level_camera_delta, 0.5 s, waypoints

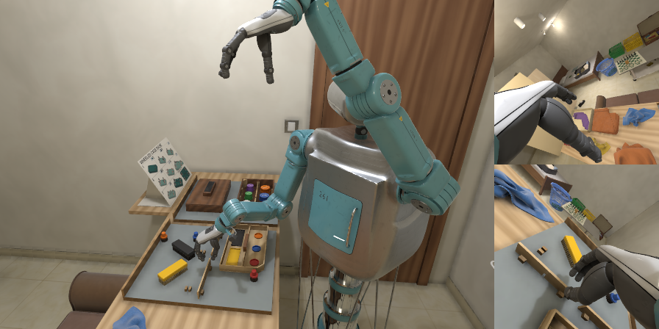R -155 758 903, 0 100 0, -100 0 7, 21, tips 15 29 124, 24 65 125, 6 65 125. L 2 73 661, -17 98 -10, 83 19 52, 96, tips 15 12 123, 21 -106 124, 4 -106 125. Base. Camera 847, 0 39 92, 100 1 0

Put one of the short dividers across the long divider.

R492499474499506500499t500500500i500501500m500499500 L500500501500500500500 B500500500
